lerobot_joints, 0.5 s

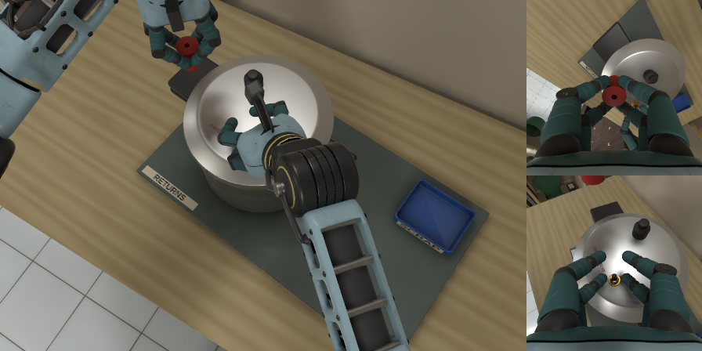R joints 54 -2 -50 66 -130 57 -105, 602 148 218, 37 65 -67, 87 -49 0, 20, tips 19 -18 131, 19 18 131, -19 18 131, -19 -18 131. L joints 80 17 -42 39 47 -108 144, 635 263 289, 0 0 -100, 68 -73 0, 8, tips 19 12 130, 19 -13 131, -19 -6 131, -19 8 130. Torso joints 793. Base. Camera 344 -61 807, 32 24 -92, 52 -86 -5
{"right_j1.pos": 53.8, "right_j2.pos": -2.1, "right_j3.pos": -50.3, "right_j4.pos": 65.8, "right_j5.pos": -130.0, "right_j6.pos": 57.2, "right_j7.pos": -105.1, "right_grip.pos": 18, "right_thumb_x.pos": 18.6, "right_thumb_y.pos": -18.1, "right_thumb_z.pos": 131.3, "right_index_x.pos": 18.6, "right_index_y.pos": 18.2, "right_index_z.pos": 131.1, "right_middle_x.pos": -18.6, "right_middle_y.pos": 18.2, "right_middle_z.pos": 131.1, "right_ring_x.pos": -18.6, "right_ring_y.pos": -18.2, "right_ring_z.pos": 131.1, "left_j1.pos": 80.2, "left_j2.pos": 16.9, "left_j3.pos": -42.4, "left_j4.pos": 39.1, "left_j5.pos": 47.5, "left_j6.pos": -107.9, "left_j7.pos": 144.0, "left_grip.pos": 8, "left_thumb_x.pos": 18.8, "left_thumb_y.pos": 12.1, "left_thumb_z.pos": 130.4, "left_index_x.pos": 18.6, "left_index_y.pos": -12.6, "left_index_z.pos": 130.5, "left_middle_x.pos": -18.6, "left_middle_y.pos": -6.3, "left_middle_z.pos": 130.9, "left_ring_x.pos": -18.6, "left_ring_y.pos": 7.7, "left_ring_z.pos": 129.9, "t1.pos": 792.9, "forward.pos": 0.0, "left.pos": 0.0, "turn_left.pos": 0.0}

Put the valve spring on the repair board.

{"right_j1.pos": 53.9, "right_j2.pos": -2.1, "right_j3.pos": -50.3, "right_j4.pos": 65.8, "right_j5.pos": -130.1, "right_j6.pos": 57.2, "right_j7.pos": -105.1, "right_grip.pos": 0, "right_thumb_x.pos": 18.6, "right_thumb_y.pos": -6.7, "right_thumb_z.pos": 131.4, "right_index_x.pos": 18.6, "right_index_y.pos": 8.8, "right_index_z.pos": 131.1, "right_middle_x.pos": -18.6, "right_middle_y.pos": 8.8, "right_middle_z.pos": 131.1, "right_ring_x.pos": -18.6, "right_ring_y.pos": -8.8, "right_ring_z.pos": 131.1, "left_j1.pos": 80.2, "left_j2.pos": 16.9, "left_j3.pos": -42.4, "left_j4.pos": 39.1, "left_j5.pos": 47.5, "left_j6.pos": -107.9, "left_j7.pos": 144.0, "left_grip.pos": 0, "left_thumb_x.pos": 17.4, "left_thumb_y.pos": 4.3, "left_thumb_z.pos": 127.3, "left_index_x.pos": 20.6, "left_index_y.pos": -2.3, "left_index_z.pos": 126.2, "left_middle_x.pos": -16.6, "left_middle_y.pos": 1.7, "left_middle_z.pos": 126.9, "left_ring_x.pos": -16.6, "left_ring_y.pos": 1.3, "left_ring_z.pos": 127.3, "t1.pos": 793.0, "forward.pos": 0.0, "left.pos": 0.0, "turn_left.pos": 0.0}
